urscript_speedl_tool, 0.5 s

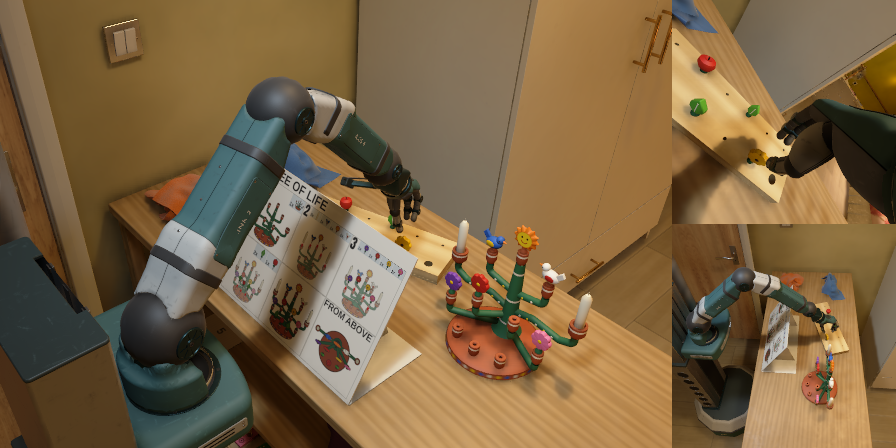R 158 898 1213, 10 99 -2, 50 -3 86, 31, tips 15 24 124, 21 70 125, 4 70 125. Base. Camera 1015, 1 60 80, 100 -1 0

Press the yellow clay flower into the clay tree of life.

speedl(in_tool([0.011, -0.005, 0.096, 0.00, 0.00, 0.00]), a=5)
rq_move(235)
set_thumb([0.001, 0.026, -0.002])
set_index([0.000, -0.024, 0.000])
set_middle([0.000, -0.020, -0.001])
set_base([0.000, 0.000, 0.000])
